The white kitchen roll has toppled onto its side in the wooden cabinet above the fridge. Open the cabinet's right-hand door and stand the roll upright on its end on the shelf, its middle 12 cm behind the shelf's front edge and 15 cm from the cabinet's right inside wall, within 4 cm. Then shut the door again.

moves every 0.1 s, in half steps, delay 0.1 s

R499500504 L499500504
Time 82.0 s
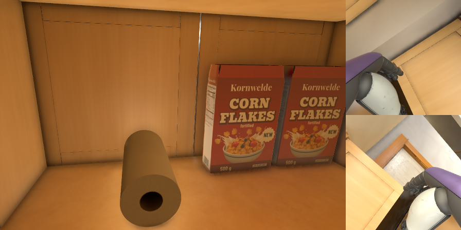C515 R426562462569512428428500431168t526481716i537682718m507683719r478684713l451681680e287548527 L567564464474494404404495527168t526518716i537318718m507317719r478316713l451319680e649606597

Ri499500500m500497500
Ri496500500m500466497r500482502l500496502
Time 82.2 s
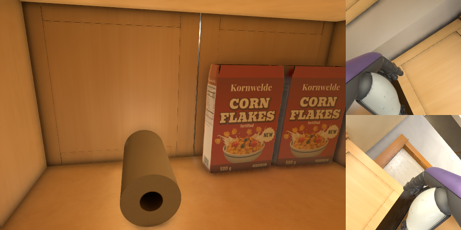C515 R426563462569512428428500431168t526481716i537682718m507683719r478684713l451681680e287548527 L567564464473494404404495527168t526518716i537318718m507317719r478316713l451319680e649606597

Ri493500499m501423474r501428488l503461511
Ri492500499m503408433r503398448l510407492 L499496506
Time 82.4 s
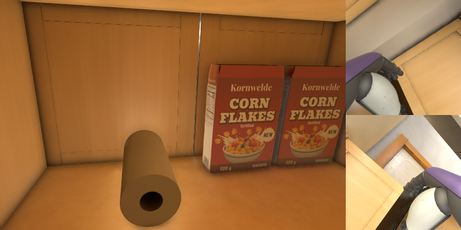C515 R426563462569512428428500431162t526482716i534682718m507658718r478670714l451676682e287548526 L567564464473494404404495527168t526518716i537318718m507317719r478316713l451319680e649606597

Ri494501499m503436426r504417408l513396443
Rm503475450r503465422l508437421
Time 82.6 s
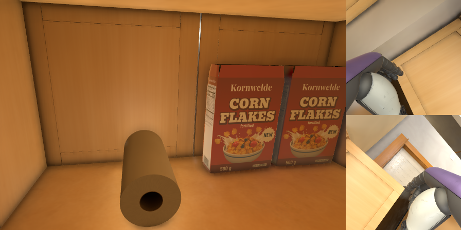C515 R426563462569512429428500431127t526481716i528682717m509588669r480587677l458604683e287548527 L567564464473494404404495527168t526518716i537318718m507317719r478316713l451319680e649606597

Ri499500500r501495461l502485441
Rm501499490l500502479
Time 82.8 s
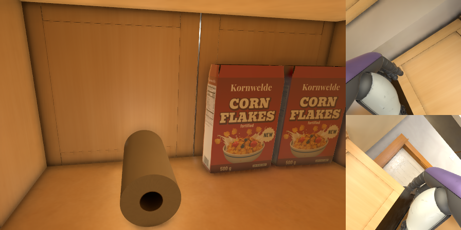C515 R426563462569512428428500431122t526481716i527683717m511576639r482570621l463565620e287548527 L567564464473494404404495527168t526518716i537318718m507317719r478316713l451319680e649606597

Rm500500492r501500497
Rl501500497
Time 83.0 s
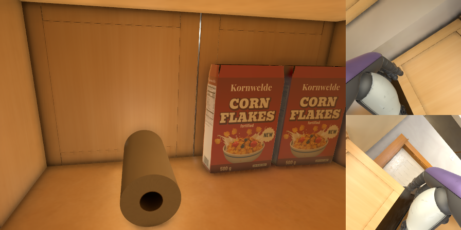C515 R426563462569512428428500431122t526481716i527683717m511576633r482570617l462567610e287548526 L567564464474494404404495527168t526518716i537318718m507317719r478316713l451319680e649606597

hold
Rl501500497
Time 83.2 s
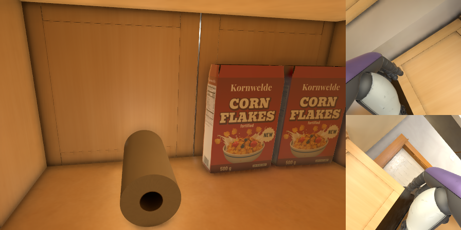C515 R426563462569512428428500431122t526481716i527683717m511576630r483570616l463567608e287548526 L567564464473494404404495527168t526518716i537318718m507317719r478316713l451319680e649606597

Rt500504501i500489502l501501497
R504496503503500496500t500512501i500481502
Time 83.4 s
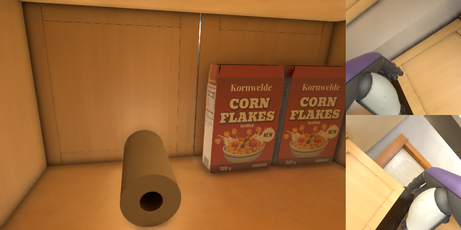C515 R426563462569512428428500431121t526481716i527682717m511576630r483570616l463567606e287548526 L567564464473494404404495527168t526518716i537318718m507317719r478316713l451319680e649606597

R510496500506498491500t500512501i500483501
R520498494510498482500t500513500i500488500
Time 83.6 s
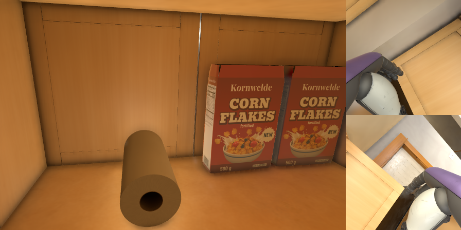C515 R426563462569512429428502431105t527490718i527666719m511576630r483570616l463568605e287548526 L566564464473494404404495527168t526518716i537318718m507317719r478316713l451319680e649606597

R529498486515498475500t500512500i500488500
R539498479521496466500t500513500i500487500
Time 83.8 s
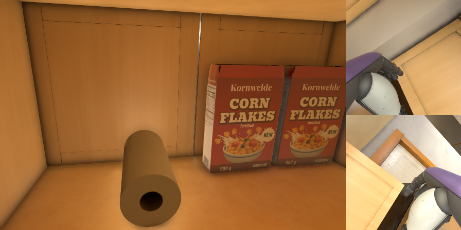C515 R429563460570510429429511431094t527498718i527660719m511576630r483570616l463568605e289548524 L566564464474494404404495527168t526518716i537318718m507317719r478316713l451319680e649606597

R544496476522494460500t500513500i500488500e518534453
R546498477525492458500t500512500i500487500e518538453
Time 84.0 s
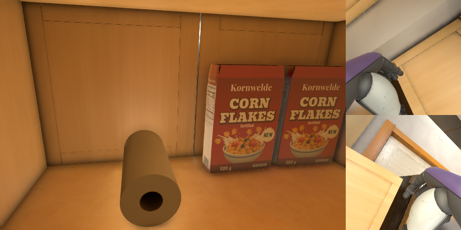C515 R435562457572504431434532432078t527508718i527648719m511576630r483570616l463568605e292550519 L567564464474494404404495527168t526518716i537318718m507317719r478316713l451319680e649606597

R545498479525492458500t500512500i500488500e516542450
R545498479523492458500t500511500i500488500e519546449
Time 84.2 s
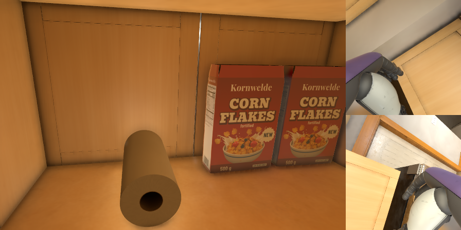C515 R440562454574499433442549435066t527516718i527640719m511576630r483570616l463568605e295552515 L567564464474494404404495527168t526518716i537318718m507317719r478316713l451319680e649606597

R547500479523492458500t500511500i500495500e516548450
R549500477523494458500t500510500i500495500
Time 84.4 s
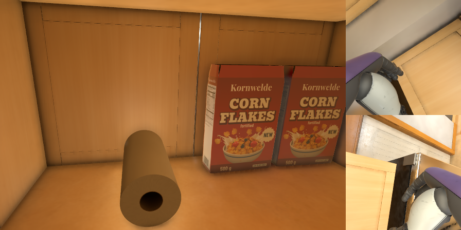C515 R444562452574494433449560438058t527521718i527635719m511576630r483570616l463568605e296554513 L566564464474494404404495527168t526518716i537318718m507317719r478316713l451319680e649606597

R549500477523494458500t500501500i499500500
R551500480523494458500t500505499i500491499m500500498r500500498l500501498
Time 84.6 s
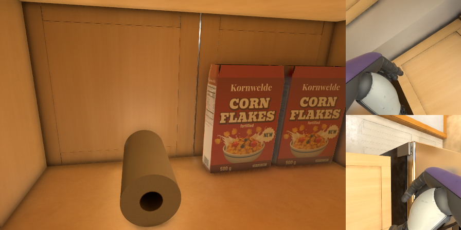C515 R451562448573487433464576446051t527527718i527633719m511576630r483570616l463568605e300558507 L567564464474494404404495527168t526518716i537318718m507317719r478316713l451319680e649606597

R551498480521496455500t500502500i500498500m500500501r499500500l500501500e526550450
R555498483521498455500t500504500m500500501r500500501e534544452
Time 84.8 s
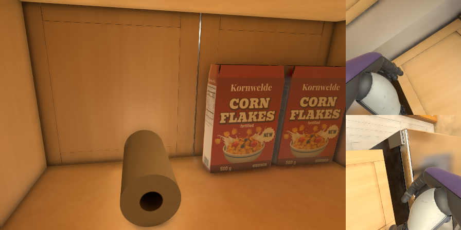C515 R456561446572483432474584451048t527528717i527629719m511576629r483570614l463568603e301560505 L567564464474494404404495527168t526518716i537318718m507317719r478316713l451319680e649606597

R556500485523500458500t500504500i500497500m500500501r500500501l501500500
R560500488522504460500t500513499i501486498m500500495r500501496l501500496
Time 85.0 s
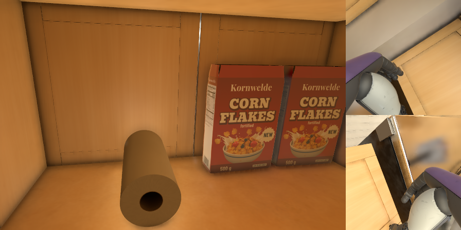C515 R461561443567477430489591460047t527530717i527631719m511576630r483570616l463569604e306563501 L566564464474494404404495527168t526518716i537318718m507317719r478316713l451319680e649606597

R562498488522508460500t500502500i500501500m500501500r499500500l500499500
R563498492524512460500m500500502r500500501l500500501
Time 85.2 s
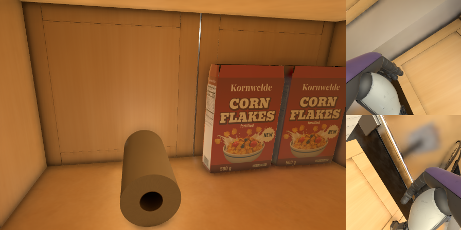C515 R467561441561474425502595469035t527538717i527622718m511576627r483571613l463569602e312565497 L566564464474494404404495527168t526518716i537318718m507317719r478316713l451319680e649605597

R562498496526516462500i499509501e585518462
R564496499526518464500r500500501e590512467
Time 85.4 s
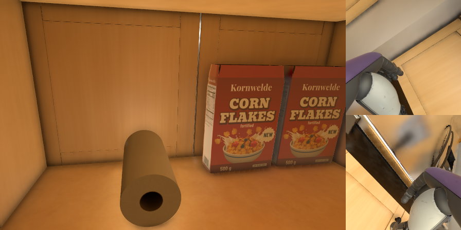C515 R474561439552473419515596478043t527534717i527630719m511576630r483570615l463568604e321566492 L567564464474494404404495526168t526518716i537318718m507317719r478316713l451319680e649605597

R564494499526518464500e592514470
R564492499528514465500
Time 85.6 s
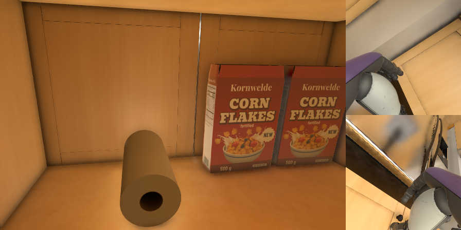C515 R482561437539477411530595489044t527533717i527631719m511576630r483570616l463569604e336564489 L567564464474494404404495526168t526518716i537318718m507317719r478316713l451319680e649605597

R560494496528512465500
R558494494526510460500
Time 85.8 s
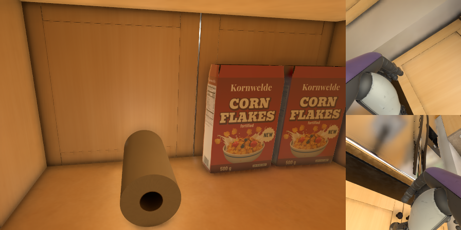C515 R486561436533482407539592496044t527533717i527631719m511576630r483570616l463569604e341564488 L567564464474494404404495526168t526518716i537318718m507317719r478316713l451319680e649605597

R557492491525508458500
R557492491523504458500
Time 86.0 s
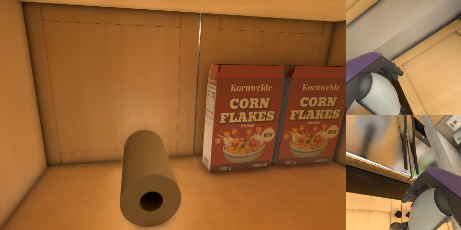C515 R492561435525488404553585503044t527533717i527631719m511576630r483570616l463569604e349566486 L567564464474494404404495526168t526518716i537318718m507317719r478316713l451319680e649605597

R555492491521502459500e534554474
R545492491518500463500e525552477
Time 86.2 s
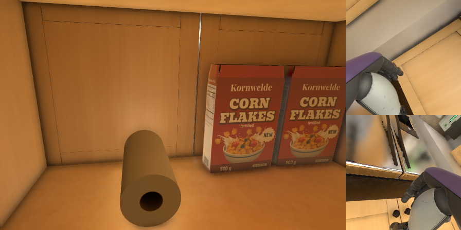C515 R500561433520496402568572511044t527533717i527631719m511576630r483570616l463569604e357570484 L567564464474494404404495526168t526518716i537318718m507317719r478316713l451319680e649605597

R536492493512498470500e517550479
R523494497506498479500
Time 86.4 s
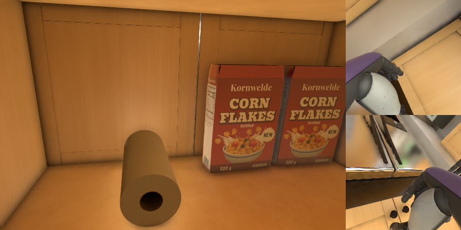C515 R503561432518500402575565514044t527533717i527631719m511576630r483570616l463569604e359572483 L567564464474494404404495527168t526518716i537318718m507317719r478316713l451319680e649605597

R514496501501496486500
hold
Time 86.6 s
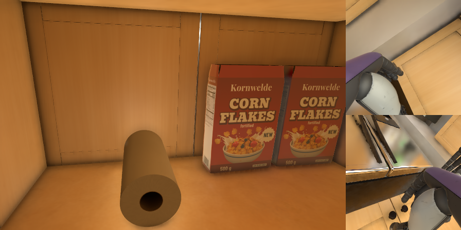C515 R506561431518502402579559515044t527533717i527631719m511576630r483570616l463569604e361574482 L567564464474494404404495527168t526518716i537318718m507317719r478316713l451319680e649606597

hold
R499496506498498500500
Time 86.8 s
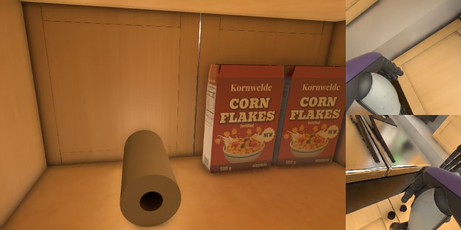C515 R506561431519501402580558516044t527533717i527631719m511576630r483570616l463569604e361576482 L567564464474494404404495527168t526518716i537318718m507317719r478316713l451319680e649606597

R499498504
Rt500501497i500495492
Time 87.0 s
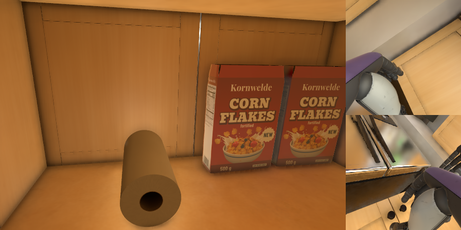C515 R506561431520501402580557516044t527533717i527631719m511576630r483570616l463569604e360576482 L567564464474494404404495527168t526518716i537318718m507317719r478316713l451319680e649606597

R500498500t501507491i502488479
R501496496t502511484i502489480
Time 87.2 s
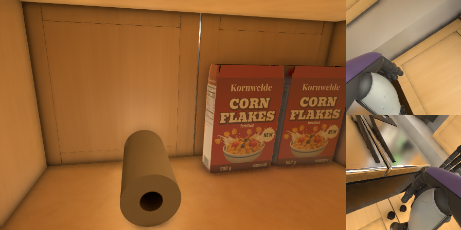C515 R506561431520500402580558516040t527534715i527626714m511576630r483570616l463569604e360576482 L567564464474494404404495527168t526518716i537318718m507317719r478316713l451319680e649606597

R502496490t502509482i502491489
R505498485t500502491i501497498
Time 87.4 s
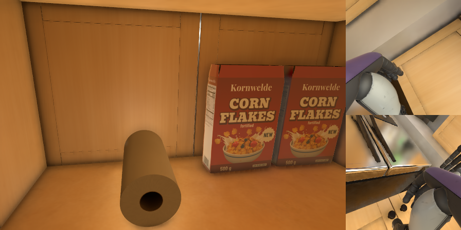C515 R506560429520500402580558516027t529543704i529618698m511576630r483570616l463569604e360576481 L567564464473494404404495527168t526518716i537318718m507317719r478316713l451319680e649606597

R506498479t499501495i500497500
R505498476t500502498
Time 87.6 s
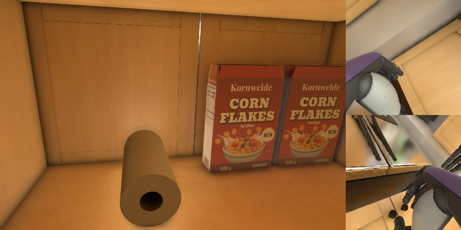C515 R507561427520501402580558516025t529544698i529616698m511576630r483570616l463569604e361577481 L567564464474494404404495527168t526518716i537318718m507317719r478316713l451319680e649606597

R505498476
R505498476t501503499
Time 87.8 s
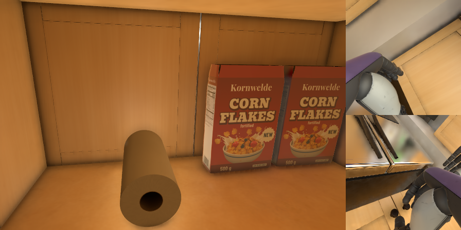C515 R508561424519501402580558516024t528545696i529615698m511576630r483570616l463569604e361577481 L567564464474494404404495527168t526518716i537318718m507317719r478316713l451319680e649606597

R505498476t500503500
R504498478t500503500
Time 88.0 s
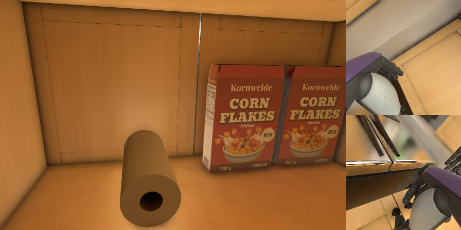C515 R509560421519501402580558516022t529547696i529615698m511576630r483570616l463569604e362578481 L567564464474494404404495527168t526518716i537318718m507317719r478316713l451319680e649606597

R505498476t500501500i500498499
R505498476t500501500i500499500
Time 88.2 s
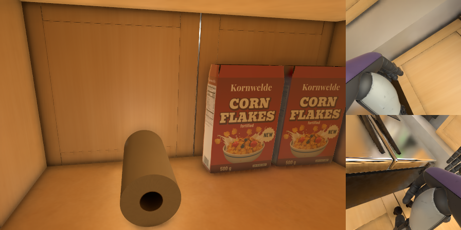C515 R509560418519501402580558516020t529549696i529615698m511576630r483570616l463569604e362579481 L567564464474494404404495527168t526518716i537318718m507317719r478316713l451319680e649606597

R505498476498500498500e507520493
R504498478
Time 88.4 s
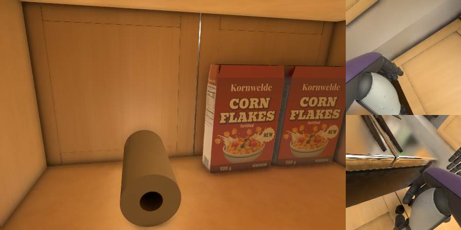C515 R510561414519501402580558516020t529549696i529615698m511576630r483570616l463569604e363579480 L567564464474494404404495527168t526518716i537318718m507317719r478316713l451319680e649606597

R502498480
R504498482
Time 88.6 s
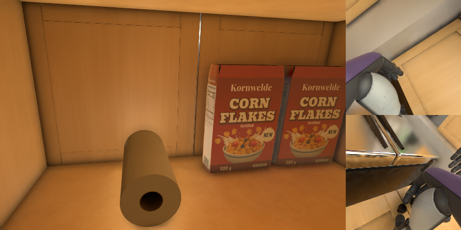C515 R511561411519500402580557516020t529549696i529615698m511576630r483570616l463569604e364580480 L567564464474494404404495527168t526518716i537318718m507317719r478316713l451319680e649606597

R502498488
R501496494
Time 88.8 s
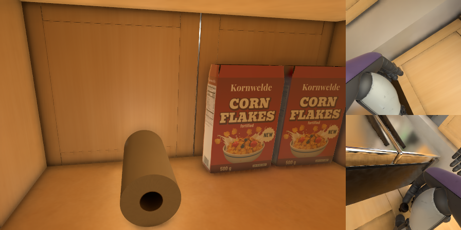C515 R511561409519501402580557516019t529549696i529614697m511576630r483570616l463569604e364580480 L567564464474494404404495527168t526518716i537318718m507317719r478316713l451319680e649606597

R499496494
hold
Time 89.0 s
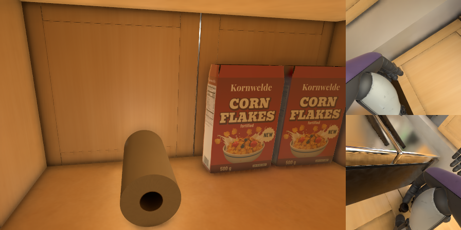C515 R511561409520501402580557516019t529549696i530614697m511576630r483570616l463569604e364580480 L567564465474494404404495527168t526518716i537318718m507317719r478316713l451319680e649606597

hold
R497496495t500505500i500496501
R495494495
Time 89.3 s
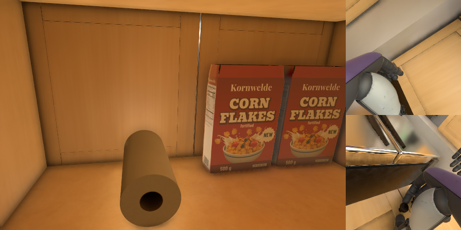C515 R511561409520501402580557517019t529549696i530614697m511576630r483570616l463569604e364580480 L567564464474494404404495527168t526518716i537318718m507317719r478316713l451319680e649606597

Rt500505500
Rt500503500i500496501
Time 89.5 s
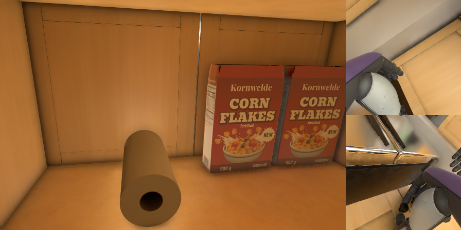C515 R511561409520500402580557517014t529553696i530611697m511576630r483570616l463569604e364580480 L567564465473494404404495527168t526518716i537318718m507317719r478316713l451319680e649606597

hold
R495496493t500502500i500496501
Rt500502500i500496501
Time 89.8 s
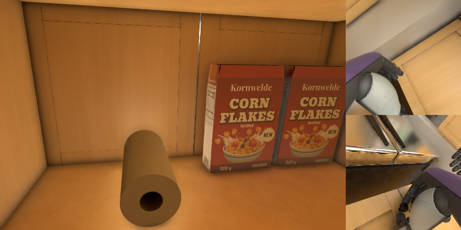C515 R511560409520501402580557517010t529556696i530609697m511576630r483570616l463569604e364580480 L567564465474494404404495527168t526518716i537318718m507317719r478316713l451319680e649606597

Rt500503500i500496501
Rt500503500i500496501
R493496493t500499500i500499500
Rt501505497i501493497m500501497r500500497l501500498
Rt502513494i503485493m500499494r500500495l501501495
